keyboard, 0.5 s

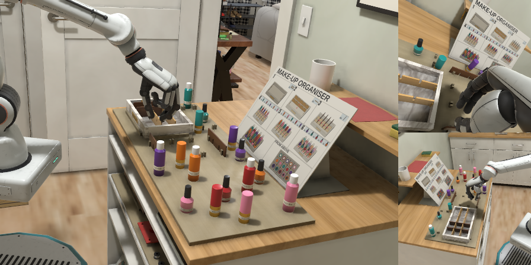R -89 547 1368, -5 100 1, 100 5 -1, 15, tips 21 48 176, 33 85 177, 9 85 178, -14 57 93, -31 55 84. Camera 668, 3 40 92, 100 -8 0

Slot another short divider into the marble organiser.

> d3 f21 s50 q15 l4
